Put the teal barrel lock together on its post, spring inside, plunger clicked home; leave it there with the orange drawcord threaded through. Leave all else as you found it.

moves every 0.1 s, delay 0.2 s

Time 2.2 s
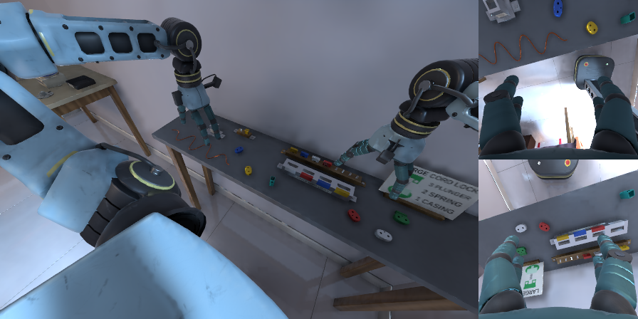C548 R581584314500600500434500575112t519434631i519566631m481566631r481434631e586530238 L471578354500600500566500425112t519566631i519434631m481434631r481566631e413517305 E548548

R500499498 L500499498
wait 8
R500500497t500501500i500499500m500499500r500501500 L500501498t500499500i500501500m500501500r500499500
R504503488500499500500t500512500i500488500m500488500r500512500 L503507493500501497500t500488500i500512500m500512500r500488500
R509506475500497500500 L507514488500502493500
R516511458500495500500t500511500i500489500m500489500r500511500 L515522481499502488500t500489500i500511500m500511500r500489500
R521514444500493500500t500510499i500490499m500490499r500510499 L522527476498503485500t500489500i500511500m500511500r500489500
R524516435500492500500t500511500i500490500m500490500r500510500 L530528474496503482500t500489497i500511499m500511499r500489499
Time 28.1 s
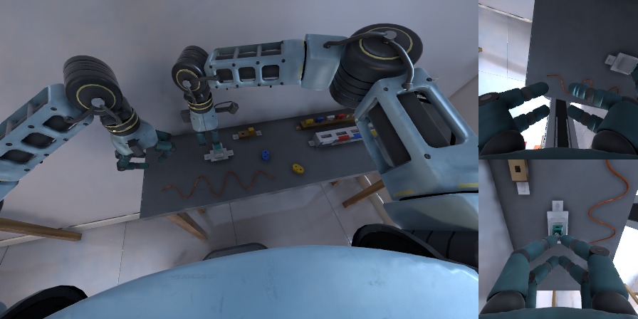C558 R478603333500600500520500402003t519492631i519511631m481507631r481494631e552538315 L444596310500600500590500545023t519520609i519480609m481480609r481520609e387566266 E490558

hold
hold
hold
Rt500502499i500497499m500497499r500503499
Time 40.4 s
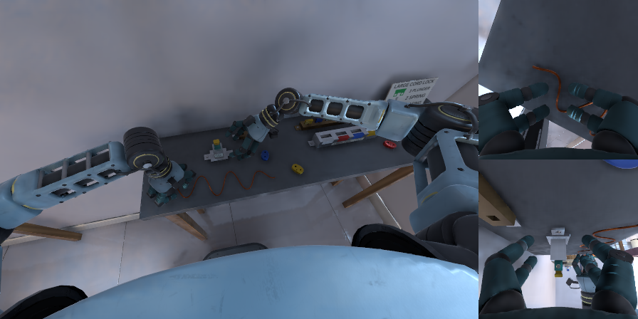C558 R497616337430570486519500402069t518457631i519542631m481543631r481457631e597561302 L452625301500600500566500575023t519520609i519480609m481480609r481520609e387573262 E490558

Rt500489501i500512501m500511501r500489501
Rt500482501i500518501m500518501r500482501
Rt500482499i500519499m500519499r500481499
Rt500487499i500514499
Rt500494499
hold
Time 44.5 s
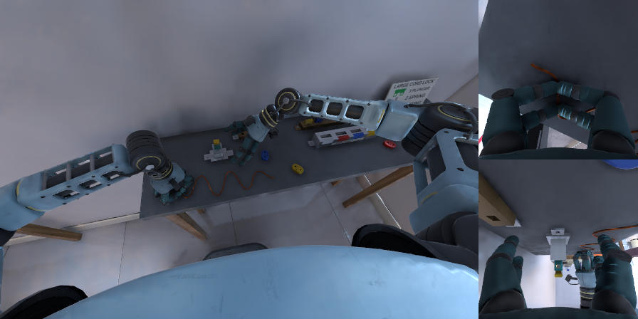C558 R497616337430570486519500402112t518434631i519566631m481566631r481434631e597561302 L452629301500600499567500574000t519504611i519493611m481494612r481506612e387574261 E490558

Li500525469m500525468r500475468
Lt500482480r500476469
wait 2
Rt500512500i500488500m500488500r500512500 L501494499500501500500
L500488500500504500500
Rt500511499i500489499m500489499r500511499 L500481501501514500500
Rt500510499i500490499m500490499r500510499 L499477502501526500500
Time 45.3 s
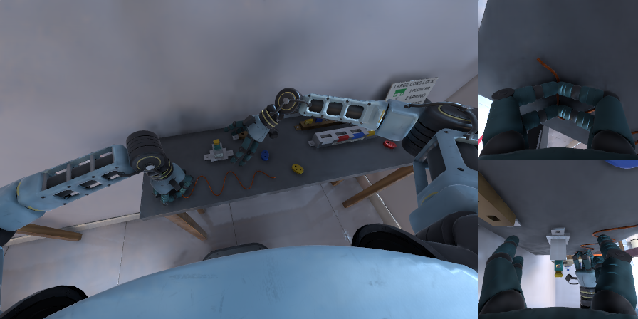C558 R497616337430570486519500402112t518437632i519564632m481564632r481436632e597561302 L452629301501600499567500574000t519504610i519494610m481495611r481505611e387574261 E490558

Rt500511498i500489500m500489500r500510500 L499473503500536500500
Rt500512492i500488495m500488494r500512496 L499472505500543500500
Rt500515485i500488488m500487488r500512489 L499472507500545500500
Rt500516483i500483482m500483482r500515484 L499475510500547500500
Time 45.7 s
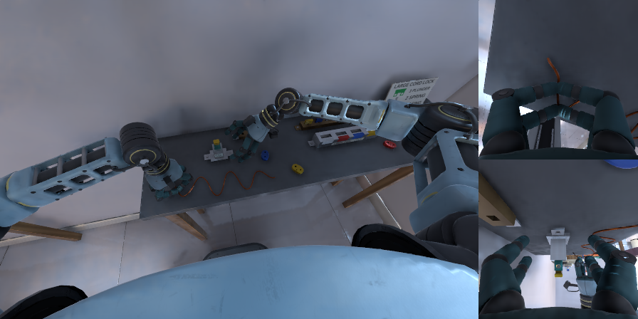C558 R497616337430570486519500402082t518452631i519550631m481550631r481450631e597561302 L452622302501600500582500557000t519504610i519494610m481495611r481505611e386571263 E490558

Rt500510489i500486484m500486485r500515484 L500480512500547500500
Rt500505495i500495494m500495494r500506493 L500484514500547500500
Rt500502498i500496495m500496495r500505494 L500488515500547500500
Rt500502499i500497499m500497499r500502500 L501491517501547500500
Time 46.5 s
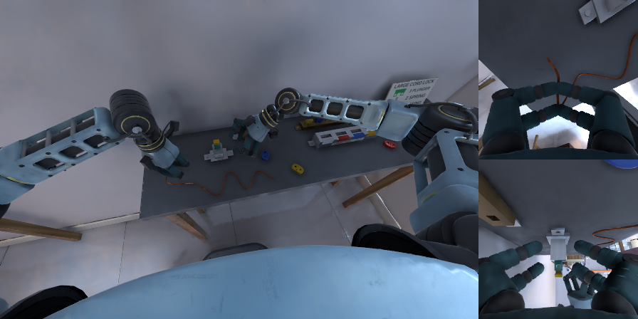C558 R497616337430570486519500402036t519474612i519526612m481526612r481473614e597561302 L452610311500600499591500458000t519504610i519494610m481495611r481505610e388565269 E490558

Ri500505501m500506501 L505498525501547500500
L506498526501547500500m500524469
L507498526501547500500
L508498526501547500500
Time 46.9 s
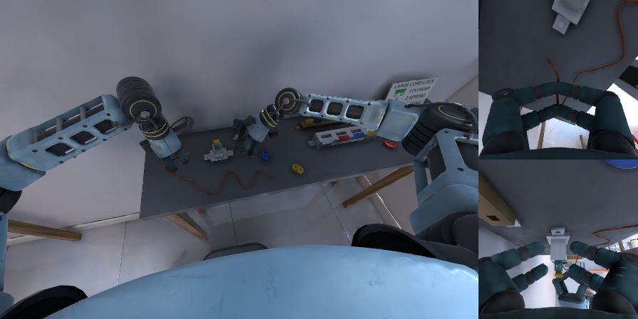C558 R497616337430570486519500402034t519474611i519524611m481524611r481476611e597561302 L453609319500600499557499418000t519504610i519494610m481495611r481505610e392564273 E490558

L509498526501547500500
L510498526501547499500i500524470
L511498526501547499500
L511498525501546499500
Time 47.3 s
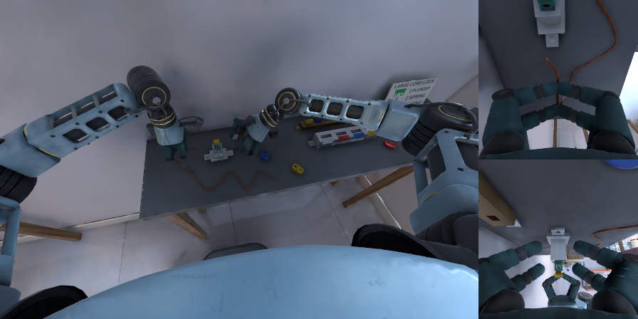C558 R497616337430570486519500402038t519473612i519527612m481527612r481473611e597561302 L455609327500600499508499400000t519504610i519494610m481495611r481505610e397562279 E490558

L510498522501540500500
L509498518501532500500
L506499511501521500500
L504499506501512500500
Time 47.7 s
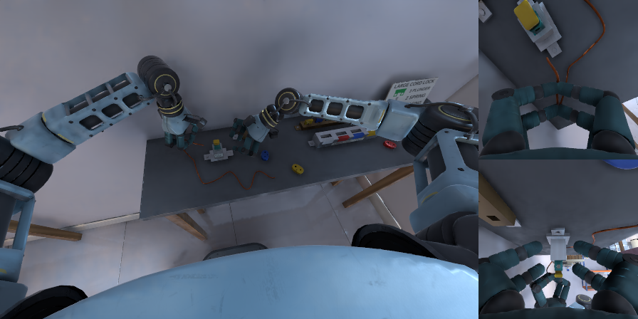C558 R497616337430570486519500402038t519473612i519527612m481527612r481473611e597561302 L459609336501600499459499409000t519504610i519494610m481495611r481505610e403561284 E490558

hold
hold
hold
hold
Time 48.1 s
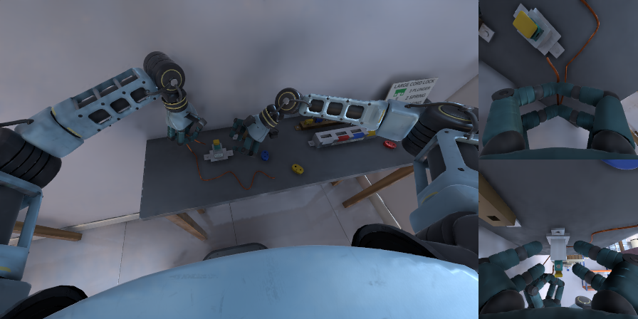C558 R497616337430570486519500402038t519473612i519527612m481527612r481473611e597561302 L461608339500600500442500418000t519504610i519494610m481495611r481505610e406560286 E490558

L500499498500500500500
hold
R499499499
L499500499
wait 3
L506495494500497500500
L512492489500494500500
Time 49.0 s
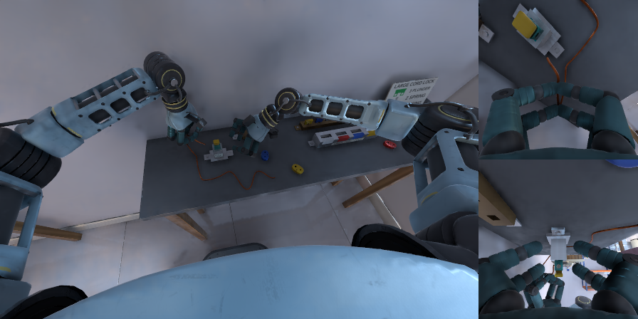C558 R497616337430570486519500402038t519473612i519527612m481527612r481473611e597561302 L461609339500600500442500419000t519504610i519494610m481495611r481505610e406560286 E490558

L516492488500493500500
L516496491500494500500
L511499495
hold
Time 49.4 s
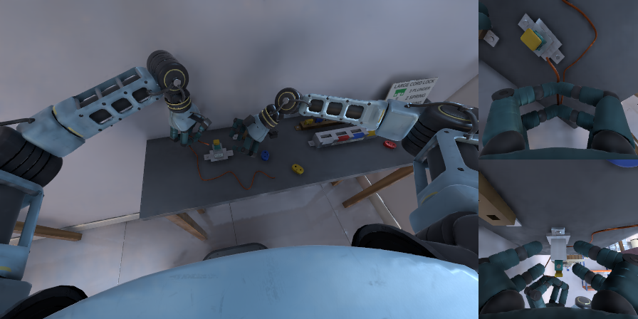C558 R497616337430570486519500402038t519473612i519527612m481527612r481473611e597561302 L464607336500600500447500415000t519504610i519494610m481495611r481505610e407560286 E490558

R499500499 L502500498
hold
hold
hold
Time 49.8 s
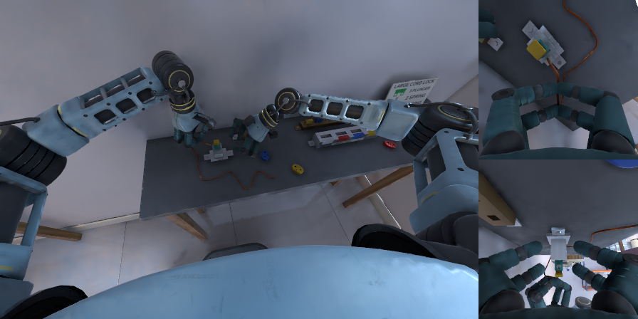C558 R497616337430570486519500402038t519473612i519527612m481527612r481473611e597561302 L466607336500600500449500414000t519504610i519494610m481495611r481505610e408560287 E490558

R499500499501500498500t500504497i500497497m500497497r500504497 L503501500501501500500
R498500499501500496500t500510497i500491497m500490497r500510497 L506503501501501501500
R496500498501500493500t500510498i500491498r500510498 L507506501
R495500498502500491500t500502499i500497498m500496498r500503498 L506507501
R494500498503500488500t500508495i500487492m500487492r500513492 L503509500
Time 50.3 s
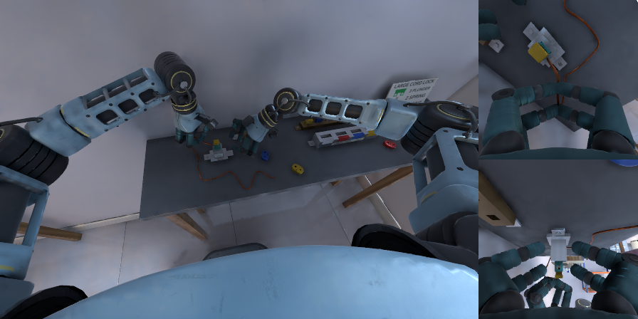C558 R496616337432572487519500402028t518479609i519522610m481523610r481478609e597561302 L468607336500600500448500415000t519504610i519494610m481495611r481505610e409560287 E490558

R492500498503500487500t500503498i500495497m500495497r500505497 L502510499
R492501498503500485500t500509495i500487492m500488493r500512493 L503510499
R491501498503500484500t500501501i500499502m500499502r500501502 L505509499
R491501498504500484500t500497503i500504505m500504505r500495505 L507506499500495500500
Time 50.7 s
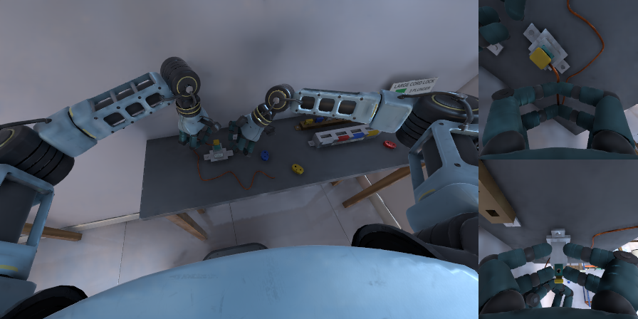C558 R495616336442580488519500402012t518485606i519513605m481513605r481487605e593558305 L469610336499600500448500415000t519504610i519494610m481495611r481505610e410561288 E490558

R491500497504500485500i500507506 L508503497500489500500
R492500497503500487500t500497502m500505503 L508501495500477500500
R494500497503500489500 L507501492501469499500
R495500498502500491500r500499500 L505501491501466499500
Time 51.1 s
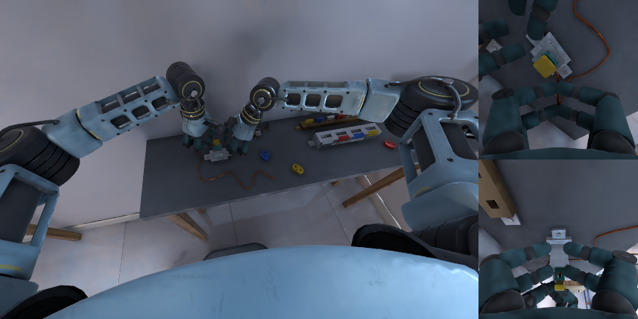C558 R492617336456590491519500402015t518484609i519515609m481515609r481485609e586554310 L471613336499600500454500411000t519504610i519494610m481495611r481505610e412562288 E490558

R496500499502500493500 L504501492501469499500
L503500494500479500500
hold
hold
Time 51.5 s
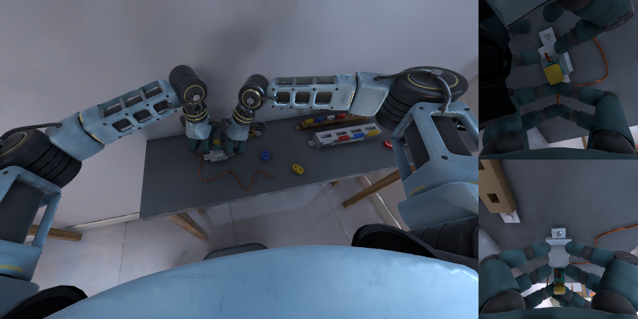C558 R491617336465594493519500402017t518484609i519516609m481516609r481483609e580551312 L473613334500600501488501401000t519504610i519494610m481495611r481505610e412563288 E490558

hold
Lt500484484i500523475m500523474r500478474
Lt500486487i500520480m500520479r500480479
Rt500505500i500495500m500495500r500505500 Lt500488490i500517485m500517484r500483484
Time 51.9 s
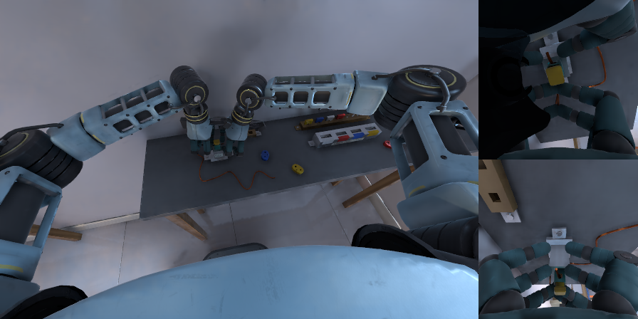C558 R491617336466594494519500402017t518484609i519516609m481516609r481483609e579551312 L473613334500600500493500400000t519504610i519494610m481495611r481505610e412564288 E490558

Lt500490491i500515487m500515486r500485486
Rt500505500i500495500m500495500r500505500
Rt500505500i500495500m500495500r500505500
Rt500505500i500495500m500495500r500505500
Rt500505500i500495500m500495500r500505500
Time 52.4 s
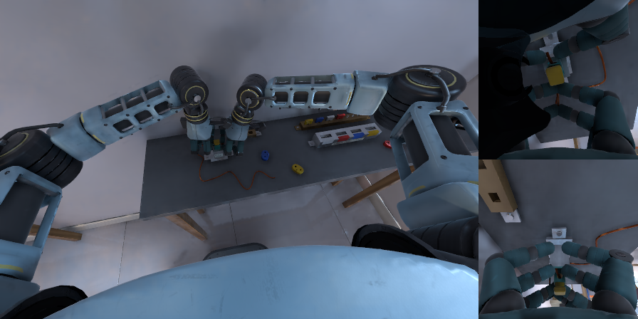C558 R491617336466594494519500402007t518489609i519512609m481512609r481488609e579551312 L473613334500600500493500400000t519504610i519494610m481495611r481505611e412564288 E490558

Rt500505500i500495500m500495500r500505500
Rt500505500i500495500m500495500r500505500
Rt500505499i500494499m500496499r500504499
Rt500506499i500494499m500499499r500501499
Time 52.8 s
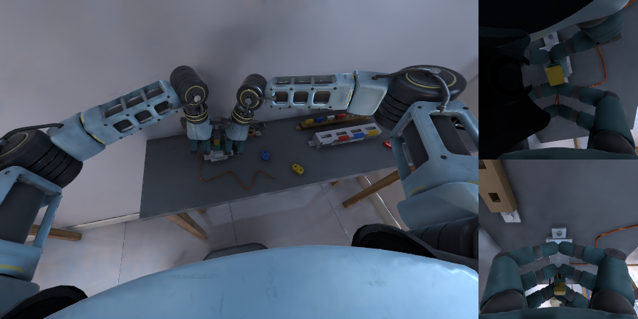C558 R491617336466594494519500402000t519494610i519507610m481508610r481492611e579551312 L473613334500600500493500400000t519504610i519494610m481495611r481505611e412564288 E490558

Rt500503497i500495496m500495496r500505496
Rt500509492i500486488m500486489r500514489
Rt500514485i500478477m500479479r500522479
Rt500517480i500475468m500475470r500525470
Rt500517482i500476469m500476471r500524471
Rt500516484i500476470m500477473r500522473
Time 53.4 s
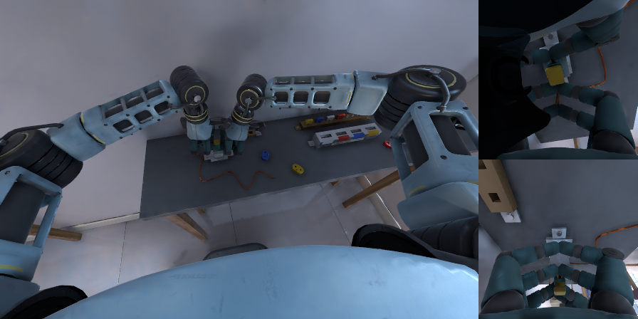C558 R491617336466594494519500402000t519496609i519506610m481506609r481494610e579551312 L473613334500600500493500400000t519504610i519494610m481495611r481505611e412564288 E490558

Rm500478474
Lt500491492i500514488m500514488r500487488
Lt500499495i500505493m500505493r500495493
Lt500510498i500493497m500492497r500508497
Lt500515499i500486499m500485499r500514499
Lt500514501m500486500
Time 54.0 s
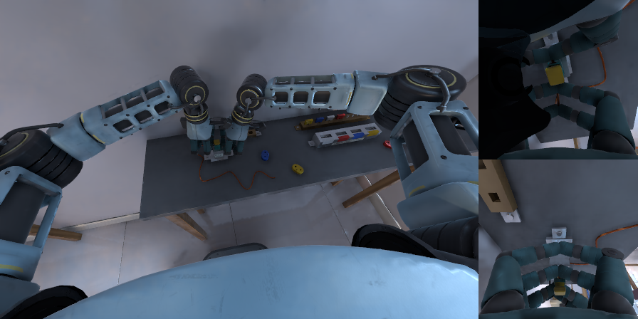C558 R491617336466594494519500402000t519497608i519505610m481505608r481495608e579551312 L473613334500600500493500400000t519504610i519494610m481495610r481506610e412564288 E490558

Lt500508501r500509501
hold
hold
hold
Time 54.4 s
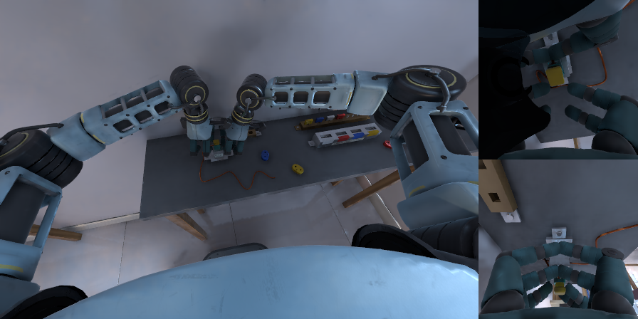C558 R491617336466594494519500402000t519497608i519505610m481505608r481495608e579551312 L473613334500600500493500400022t519519609i519481609m481482609r481518609e412564288 E490558

hold
R502499499
R506499499
R512498499500500499500 L498498499
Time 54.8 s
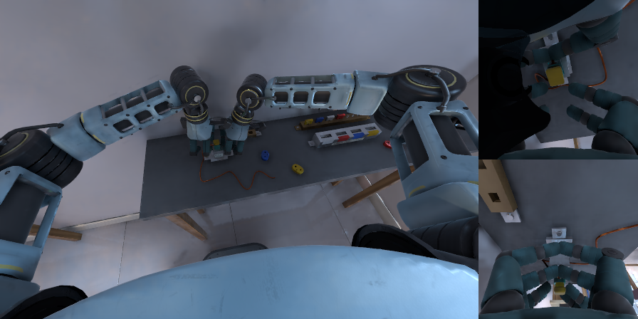C558 R491617336466594494519500402000t519497608i519505610m481505608r481495608e579551312 L473613334500600500493500400024t519520609i519480609m481480609r481520609e412564288 E490558

R517499500500500497500 L495494498
R523499501501500493500 L490489495
R530501502502500489500 L484484490
R535504503503499484500 L475479485
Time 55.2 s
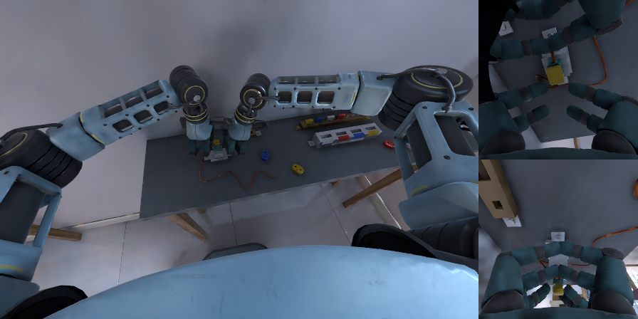C558 R494617336467594494519500402000t519497608i519505610m481505608r481495608e582550312 L473613333500600500493500400024t519520609i519480609m481480609r481520609e412563288 E490558

R537510503504500481500 L465471477
R534516502504500480500 L458466472
R528519501504500482500 L453462468
R520518500503500485500e488496504 L455464469e464480471
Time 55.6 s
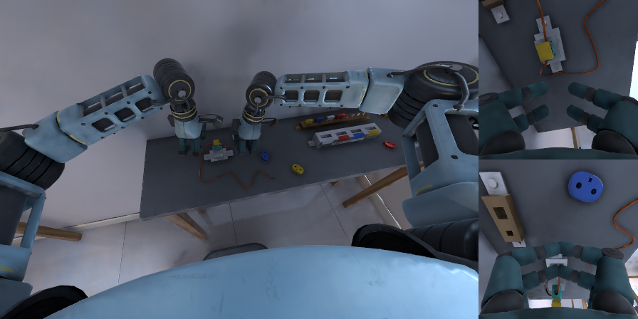C558 R504619337481598496520500402000t519497608i519505610m481505608r481495608e584548311 L466606330500600501493501400024t519520609i519480609m481480609r481520609e405561285 E490558

Re489497503 L462469474e470480473
R505505499501500495500 L473478481e479483480
L485487488
L493494494
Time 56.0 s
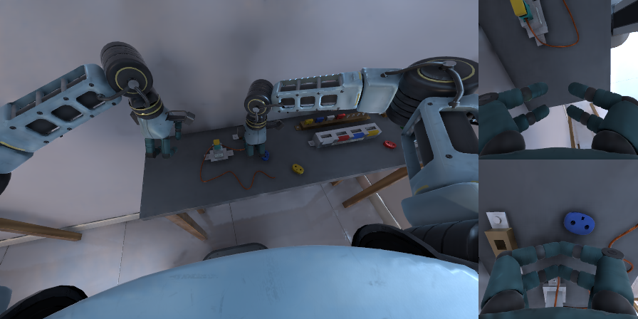C558 R512624337498600499519499402000t519497608i519505610m481505608r481495608e582547312 L452595321500600501493501400024t519520609i519480609m481480609r481520609e392555275 E490558

hold
R501500500
hold
hold
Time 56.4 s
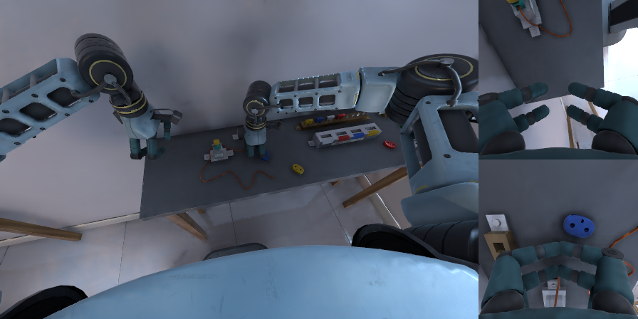C558 R513625337500600499519500402000t519497608i519505610m481505608r481495608e581546312 L448592318500600501493501400024t519520609i519480609m481480609r481520609e389553272 E490558

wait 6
Rt500514486i500477473m500479476r500521476
Rt500503494i500488486m500490488r500510488
Rt500486502i500509498m500510500r500490500
Rt500482503i500521501m500521502r500479502
Rt500480504m500523503r500477503
Rt500487502
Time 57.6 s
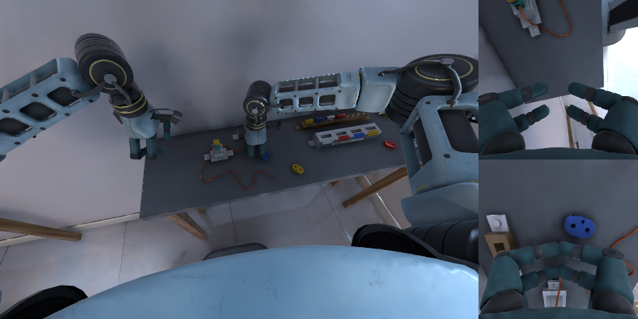C558 R513625338500600499519500402000t519493607i519505608m481506607r481494608e581546312 L448592318500600500493500400024t519520609i519480609m481480609r481520609e389553272 E490558

Rm500507501r500493501
Rr500499500
R500496498
R501488498500501500500
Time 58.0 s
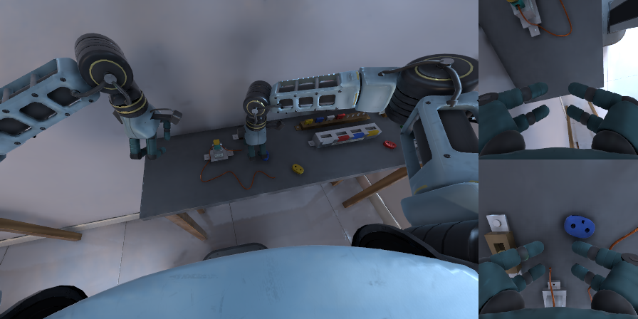C558 R513625338500600499519500402035t519474611i519525611m481526610r481474611e581546312 L448592318500600500493500400024t519520609i519480609m481480609r481520609e389553272 E490558

R504478497500503500500
R509469494500505500500
R516461489500506500500
R525455485500507500500
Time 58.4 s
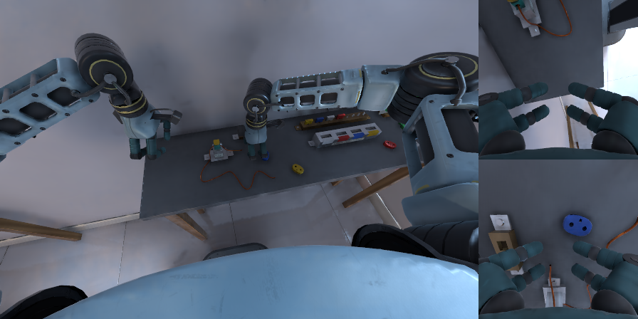C558 R513622337500600500518500402036t519474611i519526611m481526611r481474611e582545311 L448592318500600500493500400024t519520609i519480609m481480609r481520609e389553272 E490558

R531451481500508500500
R535450480500508499500 L501499499
R533453480499508499500
R527461484499506499500
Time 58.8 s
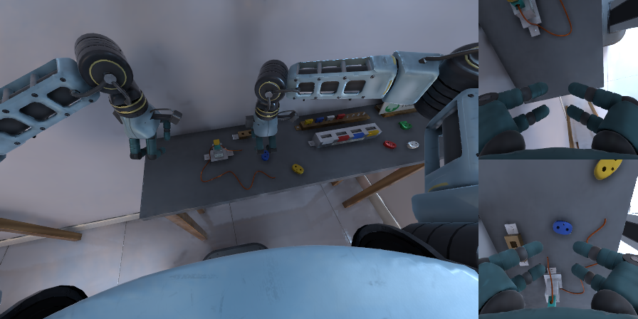C558 R520609334499600500511500401036t519474611i519526611m481526611r481474611e591540307 L448592318500600500493500400024t519520609i519480609m481480609r481520609e389553272 E490558

R519472488499505499500
R511484493
hold
hold
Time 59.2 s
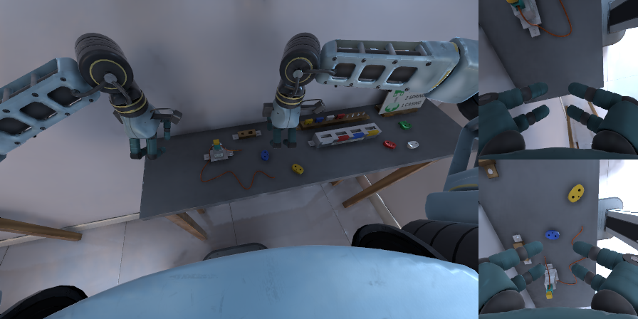C558 R529595328500600500503500400036t519474611i519526611m481526611r481474611e600536300 L448592318500600500493500400024t519520609i519480609m481480609r481520609e389553272 E490558

hold
hold
hold
hold
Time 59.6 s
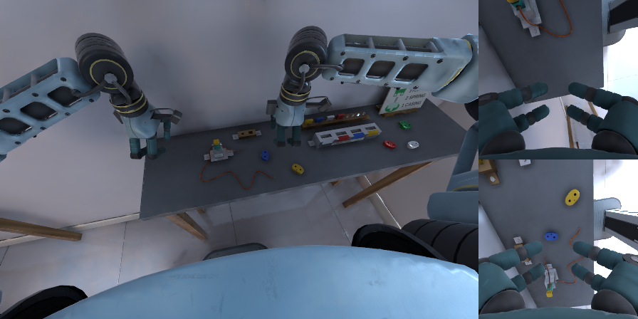C558 R530594328500600500502500400036t519474611i519526611m481526611r481474611e601535299 L448592318500600500493500400024t519520609i519480609m481480609r481520609e389553272 E490558

hold
hold
hold
hold
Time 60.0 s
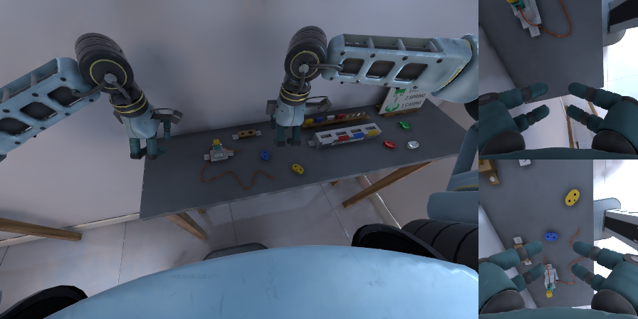C558 R530594328500600500502500400036t519474611i519526611m481526611r481474611e601535299 L448592318500600500493500400024t519520609i519480609m481480609r481520609e389553272 E490558

hold
hold
hold
hold
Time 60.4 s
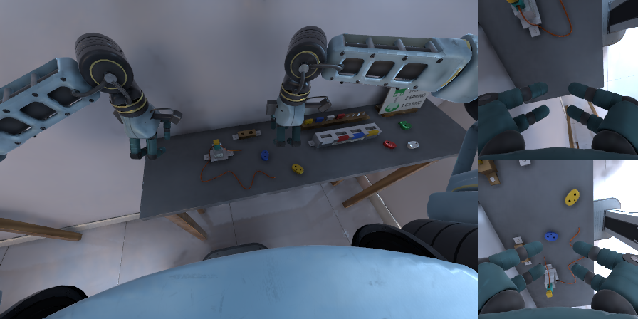C558 R530594328500600500502500400036t519474611i519526611m481526611r481474611e601535299 L448592318500600500493500400024t519520609i519480609m481480609r481520609e389553272 E490558

done
